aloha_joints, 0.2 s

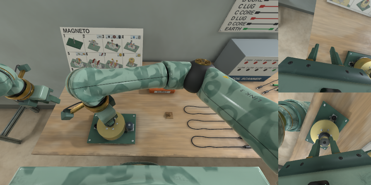R joints 81 -9 -88 97 115 -119 -167, 305 122 124, -1 0 -100, 73 69 -1, 31. L joints 64 87 -71 130 92 -82 -110, 387 379 120, 26 0 -96, 0 -100 0, 38. Torso joints 333. Base. Head 0 55. Camera 140 0 538, 57 0 -82, 0 -100 0
[1.111, 1.519, -1.240, 2.263, 1.599, -1.428, -1.927, 0.35, 1.406, -0.165, -1.536, 1.698, 2.009, -2.082, -2.919, 0.28, 0.333, 0.000, 0.000, 0.000, 0.000, 0.962]

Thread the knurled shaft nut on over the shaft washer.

[1.110, 1.518, -1.240, 2.263, 1.597, -1.427, -1.928, 0.35, 1.383, -0.165, -1.533, 1.691, 1.994, -2.093, -2.888, 0.19, 0.333, 0.000, 0.000, 0.000, 0.001, 0.961]
